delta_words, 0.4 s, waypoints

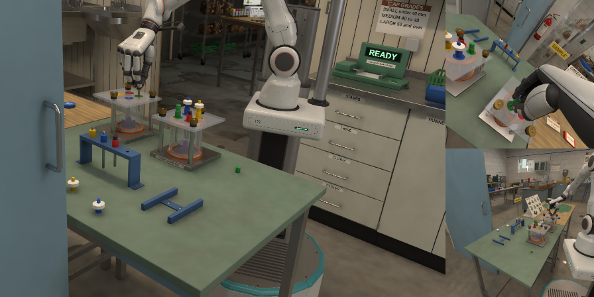R -261 416 1599, 2 100 -3, -45 -2 -89, 5, tips 20 52 176, 34 80 178, 8 77 177, -14 61 80, -31 59 73. Base. Camera 611, 4 37 93, 99 -11 0

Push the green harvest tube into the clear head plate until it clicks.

R down 34 tipaway 0 close 5t506534486i495478490m499486493r499500499l501500500 B501500500
